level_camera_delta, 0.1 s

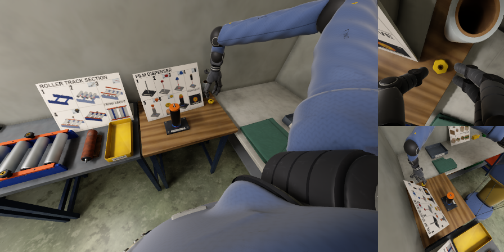R 164 545 783, 0 100 0, 77 0 64, 53, tips 0 -39 177, 15 37 178, -15 37 178. Camera 625, 0 76 65, 100 0 0

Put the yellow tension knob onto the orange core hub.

R500518497500500500501t500499501i500500500m500500500
